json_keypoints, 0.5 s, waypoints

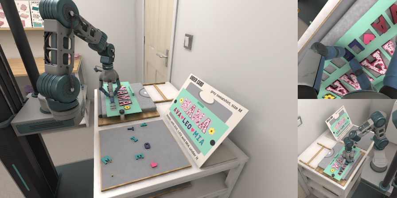R 332 96 70, 0 0 -100, 100 1 0, 20, tips 0 -19 157, 124 0 138, 0 20 157, -124 0 138. Base. Camera 307 -775 507, 26 83 -49, 96 -28 2
{"arm": {"points": [331.7, 95.0, 189.8, 311.7, 95.4, 69.9, 351.5, 95.6, 69.8], "thumb": [0.0, -19.2, 157.3], "index": [123.8, 0.0, 137.9], "middle": [0.0, 19.6, 157.0], "ring": [-124.1, 0.0, 138.1]}, "base": [0.0, 0.0, 0.000]}

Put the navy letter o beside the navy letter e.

{"arm": {"points": [344.1, 55.6, 218.9, 325.2, 51.2, 98.9, 363.9, 59.5, 99.0], "thumb": [0.0, -19.1, 157.3], "index": [123.8, 0.0, 138.4], "middle": [0.0, 20.1, 157.1], "ring": [-124.4, 0.0, 137.9]}}
